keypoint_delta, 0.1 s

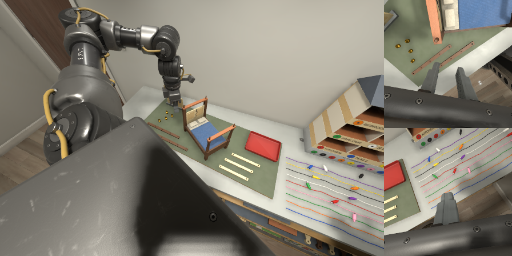R 538 436 -1, 37 82 44, 76 1 -65, 0. L -78 474 482, 1 100 -1, 20 -1 -98, 32. Base. Head 46 53. Camera 1532, 0 80 60, 100 0 0

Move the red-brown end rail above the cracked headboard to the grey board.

R501501501496500502503500496 L546492536510501504492500499 B500500500
